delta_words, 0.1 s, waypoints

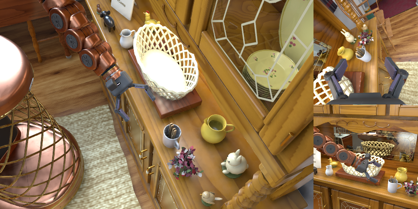R -10 805 496, 65 49 -58, -76 48 -44, 96. Camera 953, 4 84 54, 100 -5 0

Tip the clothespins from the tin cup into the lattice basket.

R right 7 down 10 near 2 tipnear 3 ccw 5 tipleft 1
